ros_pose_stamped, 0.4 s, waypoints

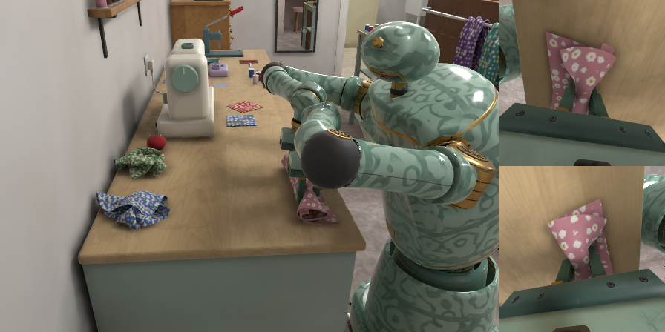R 422 -95 154, 10 0 -100, -100 2 -10, 25. L 423 57 154, 10 0 -100, 99 -3 10, 24. Base. Camera 622 902 686, -6 -89 -46, -100 7 0
right_pose: {position: {x: 0.4221, y: -0.0946, z: 0.1541}, orientation: {x: -0.697, y: 0.715, z: -0.033, w: 0.035}}
right_gripper: {position: 0.0246}
left_pose: {position: {x: 0.4231, y: 0.0570, z: 0.1537}, orientation: {x: 0.717, y: 0.696, z: 0.033, w: 0.035}}
left_gripper: {position: 0.0236}
base: {forward: 0.0000, left: 0.0000, turn_left: 0.000}

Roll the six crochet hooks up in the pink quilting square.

right_pose: {position: {x: 0.4185, y: -0.0946, z: 0.1563}, orientation: {x: -0.698, y: 0.709, z: -0.073, w: 0.073}}
right_gripper: {position: 0.0202}
left_pose: {position: {x: 0.4197, y: 0.0571, z: 0.1553}, orientation: {x: 0.714, y: 0.692, z: 0.074, w: 0.074}}
left_gripper: {position: 0.0192}
base: {forward: 0.0001, left: 0.0000, turn_left: 0.000}
